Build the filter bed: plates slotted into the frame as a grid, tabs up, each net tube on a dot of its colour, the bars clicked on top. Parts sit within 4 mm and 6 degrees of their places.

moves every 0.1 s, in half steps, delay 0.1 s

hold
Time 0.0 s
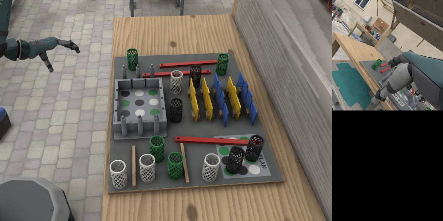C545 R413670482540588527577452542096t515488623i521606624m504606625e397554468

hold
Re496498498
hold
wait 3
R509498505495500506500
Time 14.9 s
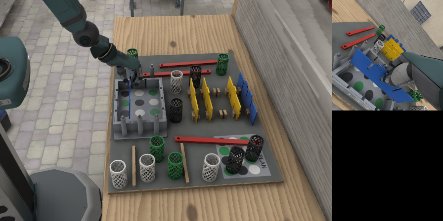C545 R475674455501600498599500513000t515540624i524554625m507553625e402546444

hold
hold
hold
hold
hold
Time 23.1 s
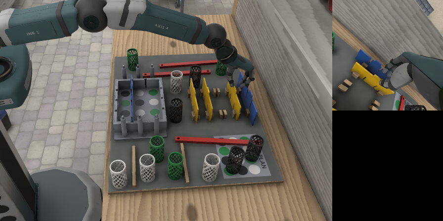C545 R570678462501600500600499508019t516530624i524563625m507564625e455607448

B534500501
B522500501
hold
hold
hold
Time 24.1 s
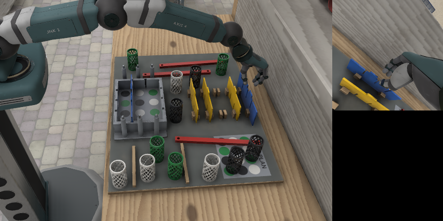C545 R582679465500600500600500508019t516530624i524563625m507564625e468607451

hold
R500516500
R498532499
R501540498
R501538498
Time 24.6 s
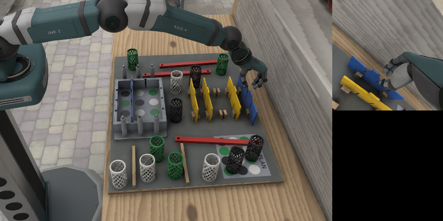C545 R582683465500600500600500508019t516530624i524563625m507564625e468608451

R500536500
R500530500
R500518500
hold
hold
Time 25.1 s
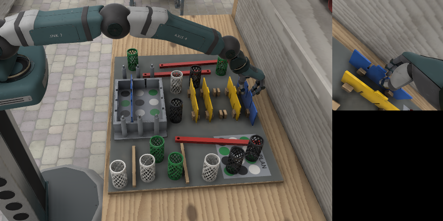C545 R582691465500600500600500508019t516530624i524563625m507564625e469614451

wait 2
Rt499506500i500496500m500495500
hold
Ri500496500m500494500
Rt500505500i500496500m500494500
Rt500505500i500496500m500494500
Rt500505500i500496500m500494500
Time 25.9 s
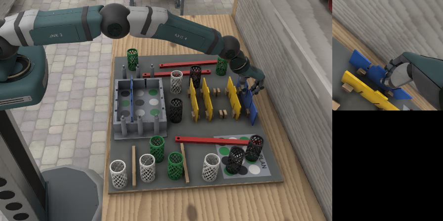C545 R582691465500600500600500508007t515536625i524559625m507557626e469613451

Rt500505500i500495500m500495500
Rt500500499i500495500m500499499
Rt500500499i500495500
Rt501509497i499499499m499495497
Rt502516495i499497498m499492497
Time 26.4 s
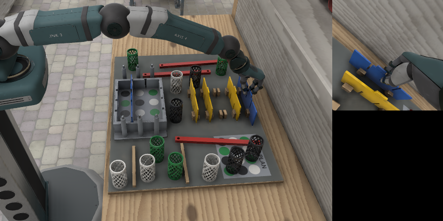C545 R582691465500600500600500508002t515537625i524553626m507554626e469613451

Rt502521493i498496497m499491496
R500488500t502518494i498494497m499490496
R500464500
R500434500
R498410499m498489495
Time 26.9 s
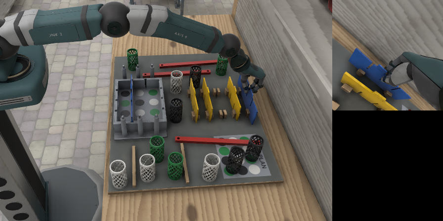C545 R582688465500600500600500508000t515540624i523554625m507553626e469611451

R489400499
R477400497
R453422496
R420460493499498502500
R397486490497498501500
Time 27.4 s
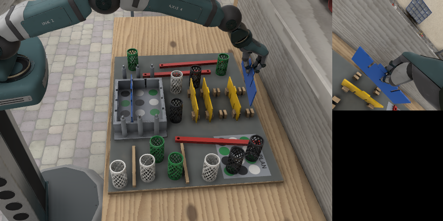C545 R577664464500600500600500508000t515540625i523554625m506552626e462591451

R390496491497498501500
R390500491499498502500
R390502491499498502500
R390502491499498502500
R390502491499498502500
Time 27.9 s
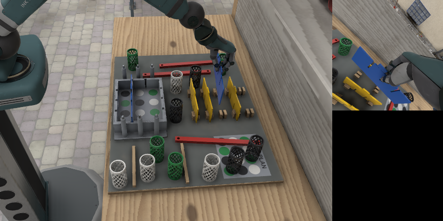C545 R548662462501600499599499510000t515540625i523554625m506552626e444564449

R393502490498496504500t500516494m499490494
R393502490
R392502492499498502500
R390500491499498502500
R390500491497498501500
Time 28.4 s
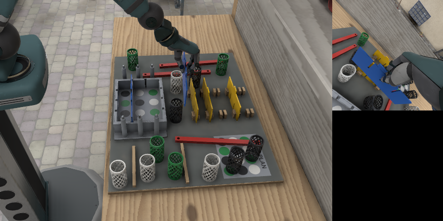C545 R519662460501600498599499512000t515540625i523554625m505552626e425550448

R393502490497496501500
R403518491
R420544493
R448556496
R476552499
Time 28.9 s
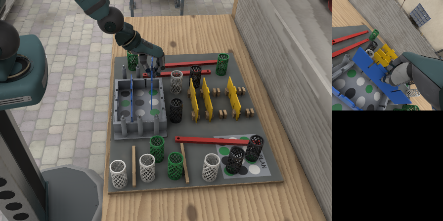C545 R492666457501600496599499514000t515540625i523554625m505552626e410544447

R493536501
R500516500499500502500
hold
R500500500
hold
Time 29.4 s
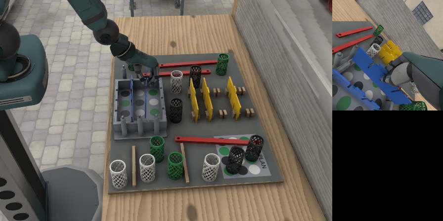C545 R489674457500600496599500515000t515540625i523554625m505552626e416546447

R502500501498498499500
R499500502496494495500
R498500504495492493500t499516494
R498502504495492493500
R498502504497494496500
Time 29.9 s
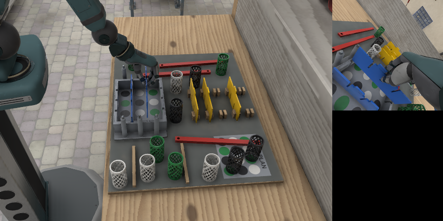C545 R489674458504600493598497519000t515540625i523554625m505552626e416546447

R499500502
hold
hold
R501500498
R501502498501502498500
R499506497
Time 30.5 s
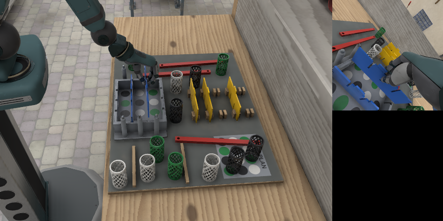C545 R489675458505600493598496521000t514540625i523554625m505552626e416546447

R498508499
R500510500
R500510500
R501510498
R500510500
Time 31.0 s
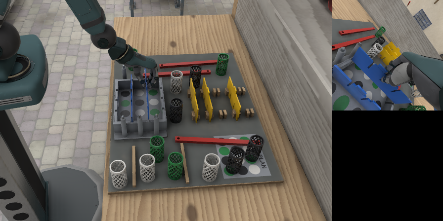C545 R489677458506600493598496520000t514540625i523554625m505552626e418547448

R500510500
R500510500
R500512500t498515495m500489494
R500512500
R500510500
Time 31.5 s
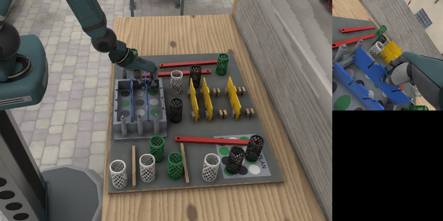C545 R489680458506600493598496520000t514540625i523554625m506552626e422549448

R500510500
R498510499
R500512500t498514495i500495498m498491495
R500510500t498511496i500496499m498492496
R500510500
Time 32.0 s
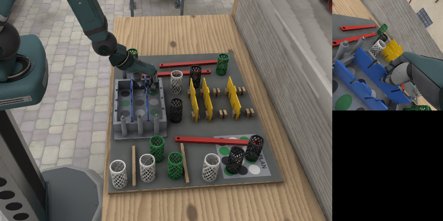C545 R489683457506600493598496520000t514540625i524554625m507552626e425550448

R500510500
R500512500
R501510498500502500500
R501510498
R499510497
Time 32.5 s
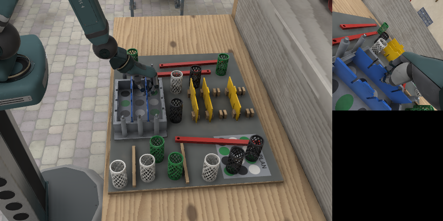C545 R489686457506600493598496519000t514539625i524554625m506552626e428552448

R499512497
R501508498
R500504500
hold
hold
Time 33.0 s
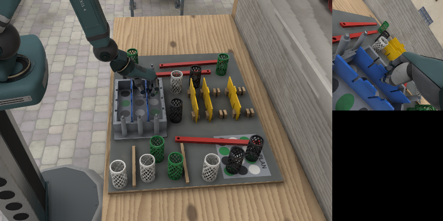C545 R489688457506600493598496519000t514539625i524554625m506552626e430553449

hold
Rt499506498i500498499m500496498
Rt499500500i500499500m500499500
Rt500498500i500502500m500502500
Rt500496500i500504500m500504500
Rt500491499i501511500m500512499
Ri500510500
Rt501495499i500505500m500507499
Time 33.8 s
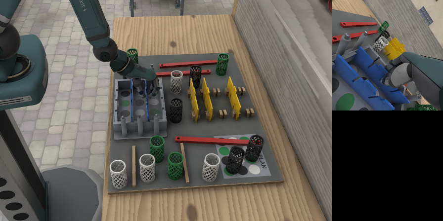C545 R489688457506600493598496519012t514533625i524561625m506559626e430553449

Rm500502500
hold
hold
hold
R500478500
R500454500
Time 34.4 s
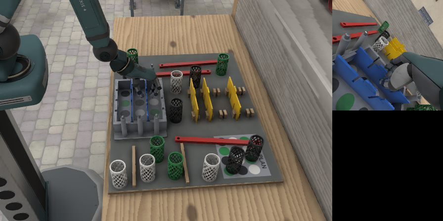C545 R489688457505600493598496519019t515530624i524563625m506564625e430553449

R498432499
R500424500
R501434498
R500456500
R502478501
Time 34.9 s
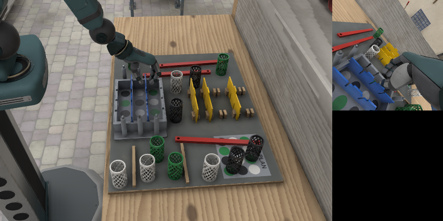C545 R489671457506600493598496519019t515530624i524563625m506564625e413545447

R502492501
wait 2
Rt500499501i500502501m500499500
Rt500490502i499512502m499492494
Rt500476502i498527502m499481477
Rt500465500i494536499m500480459
